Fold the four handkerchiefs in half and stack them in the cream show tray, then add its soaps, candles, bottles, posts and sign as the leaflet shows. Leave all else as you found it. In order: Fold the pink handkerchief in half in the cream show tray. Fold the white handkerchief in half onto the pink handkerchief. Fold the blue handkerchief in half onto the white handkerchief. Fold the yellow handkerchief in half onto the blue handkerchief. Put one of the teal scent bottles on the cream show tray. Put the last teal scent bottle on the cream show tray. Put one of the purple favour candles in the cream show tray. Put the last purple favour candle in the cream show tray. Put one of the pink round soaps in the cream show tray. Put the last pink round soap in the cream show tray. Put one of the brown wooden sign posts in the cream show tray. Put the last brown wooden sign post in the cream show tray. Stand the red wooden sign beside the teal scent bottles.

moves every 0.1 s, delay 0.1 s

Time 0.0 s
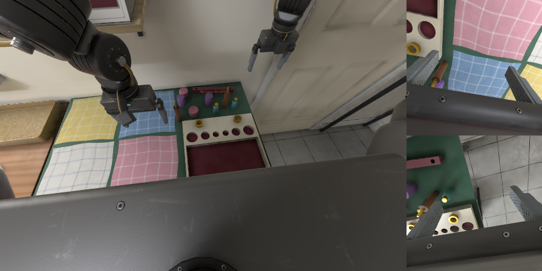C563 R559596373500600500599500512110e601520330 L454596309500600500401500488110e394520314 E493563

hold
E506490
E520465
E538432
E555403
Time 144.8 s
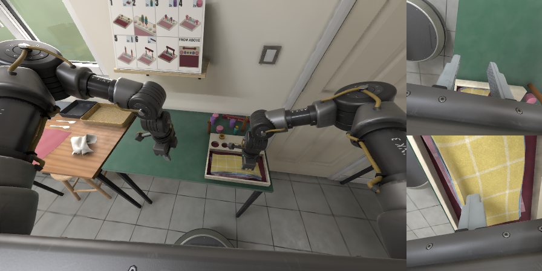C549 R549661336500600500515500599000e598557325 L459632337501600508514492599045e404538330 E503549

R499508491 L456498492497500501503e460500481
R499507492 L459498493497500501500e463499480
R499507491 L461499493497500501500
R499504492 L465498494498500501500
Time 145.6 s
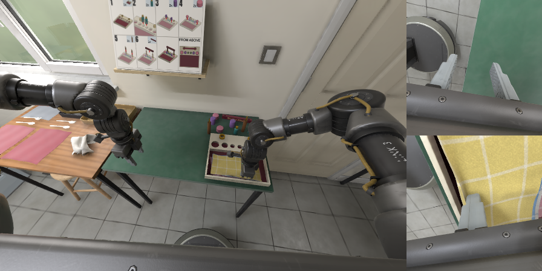C549 R548666330500600500515500599000e598562325 L427630332500600501515499599055e375537313 E503549

hold
hold
L501500500
hold
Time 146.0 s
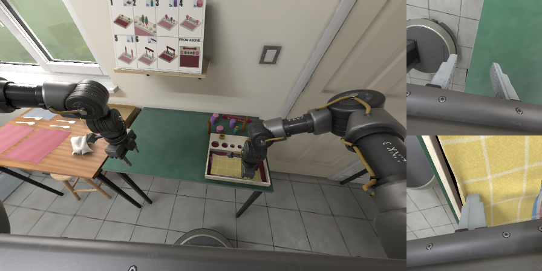C549 R548666329500600500515500599000e598562324 L423630331500600500515500599055e371538310 E503549

hold
R500496500
R500492501
R500486502
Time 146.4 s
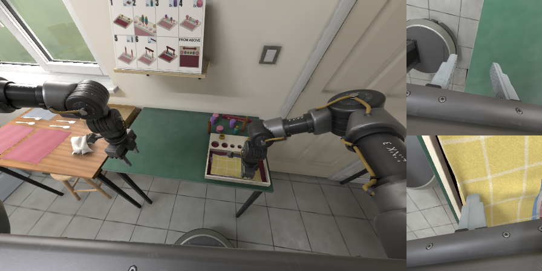C549 R548665329500600500515500599000e598561324 L423630331500600500515500599055e371538310 E503549

R501482502
R504477504
R508474506
R512469509e512474494
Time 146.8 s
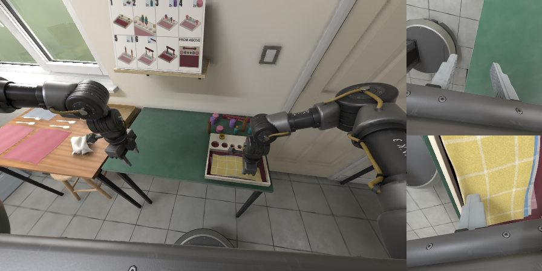C549 R549656331500600500515500599000e601554323 L423630331500600500515500599055e371538310 E503549

R514466509e514471492
R512468508e512474492
R510474507e509479493
R505484505
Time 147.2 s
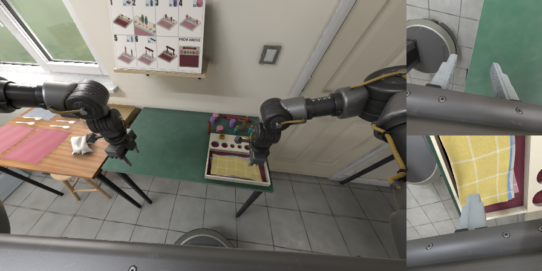C549 R554643334500600500515500599000e606543320 L423630331500600500515500599055e371538310 E503549

hold
hold
hold
R506506502
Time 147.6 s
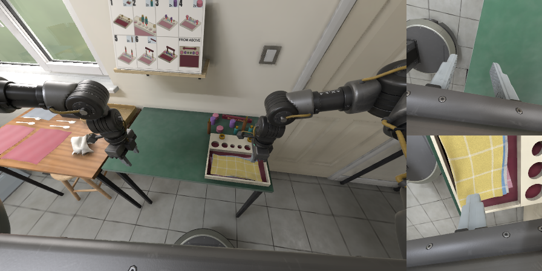C549 R555640335500600500515500599000e606542320 L423630331500600500515500599055e371538310 E503549

R511513504
R513519506
R513523506
R512526505
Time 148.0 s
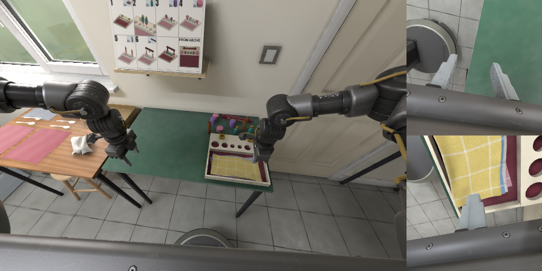C549 R559645337500600500515500599000e608545319 L423630331500600500515500599055e371538310 E503549

R511527504
R508527503
R505527502
R503524500
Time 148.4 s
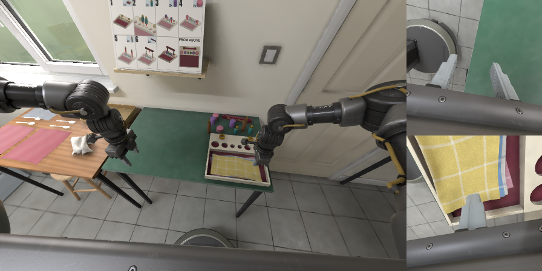C549 R564658339500600500515500599000e610556319 L423630331500600500515500599055e371538310 E503549

R502520500e498512501
R501513500e499507500
R500507500e498504501
R500505500
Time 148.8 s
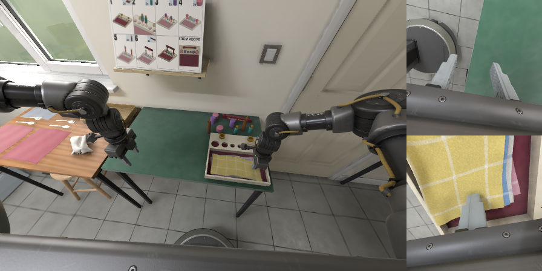C549 R564666339500600500515500599000e609560319 L423631331500600500515500599055e371538310 E503549

R500505499
hold
hold
hold
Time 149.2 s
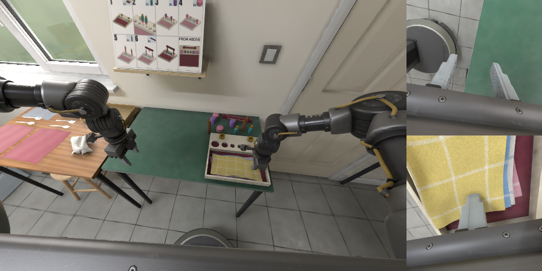C549 R564666339500600500515500599000e609560320 L423629331500600500515500599055e371537310 E503549

R500501501
R500502501
R500502502
R501501503
R501501505
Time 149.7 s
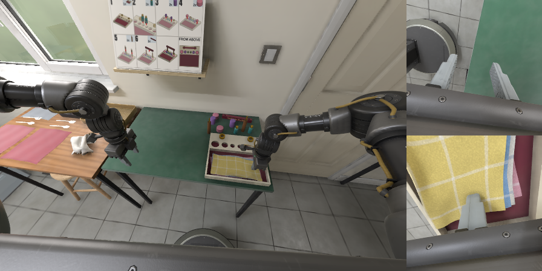C549 R564666339500600500515500599000e609560320 L423630331500600500515500599055e371538310 E503549

R501501505
R501501504
R501501504
hold
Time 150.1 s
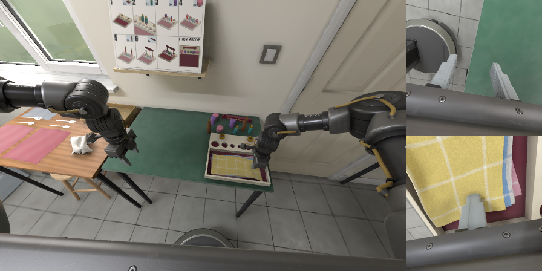C549 R565666341500600500515500599000e609560320 L423630331500600500515500599055e371538310 E503549

hold
hold
R500498500
R500494501
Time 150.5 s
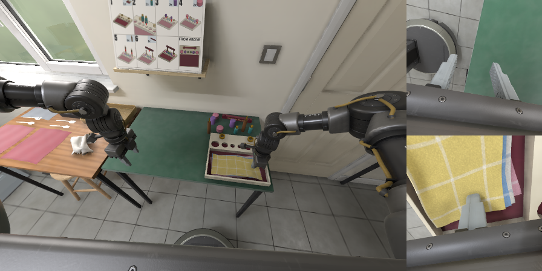C549 R565666341500600500515500599000e608560320 L423630331500600500515500599055e371538310 E503549

R499489501
R498485501500500500540
R497481502
R495479503
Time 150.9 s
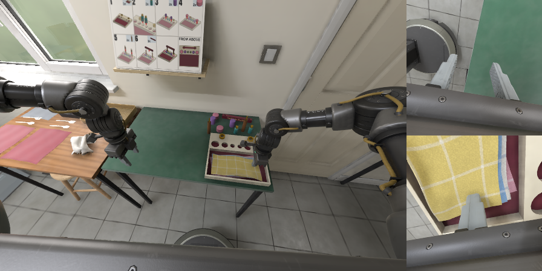C549 R564660342500600500515500599000e609556320 L423629331500600500515500599055e371537310 E503549

R492479503
R489479504
R486480506500500501500e491485504
R483481507e488485505
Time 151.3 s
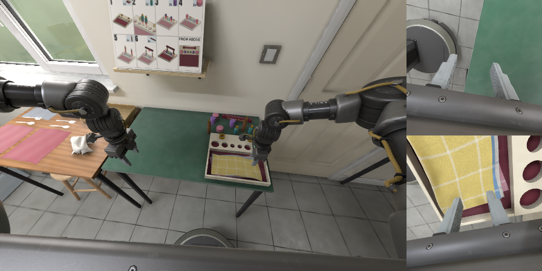C549 R560652344500600500515500599040e607552320 L423630331500600500515500599055e371538310 E503549

R482483508
R481486508
R481488508
R484492506
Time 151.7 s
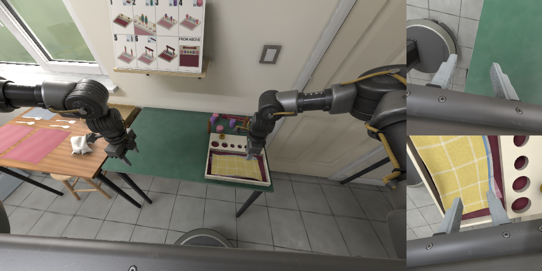C549 R551645347499600500515500599040e600546323 L423630331500600500515500599055e371538310 E503549

R491495503
R497499501
R500500500
hold
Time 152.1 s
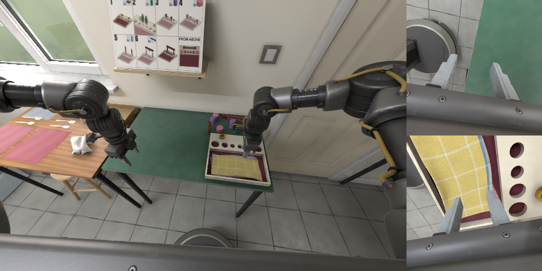C549 R549644348499600500515500599040e598545324 L423630331500600500515500599055e371538310 E503549

hold
hold
B503500500
B512500500
B526500500
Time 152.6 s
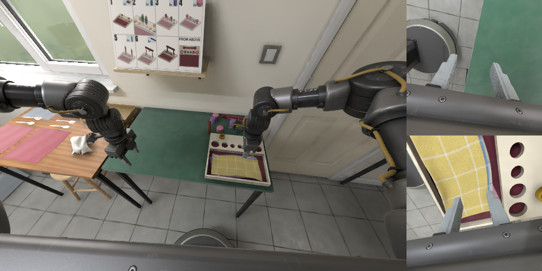C549 R549643348499600500515500599040e598545326 L423629331500600500515500599055e371538312 E503549

B539500500
B549500499
B557500499
B562500499
